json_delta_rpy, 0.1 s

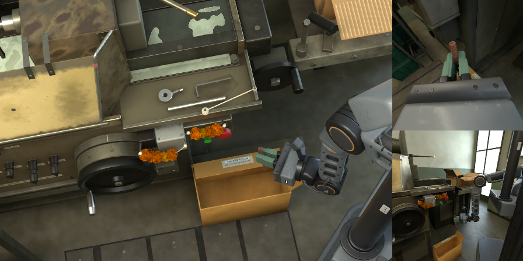R 90 484 567, -20 97 -15, 98 20 -2, 9. Camera -461 198 2188, 29 27 -92, 57 -82 -6

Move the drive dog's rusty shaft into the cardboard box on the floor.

{"arm": {"position": {"x": 8.7, "y": 3.5, "z": -14.7}, "rotation": {"roll": -0.1, "pitch": -0.6, "yaw": -1.0}, "grip": 0.00}}
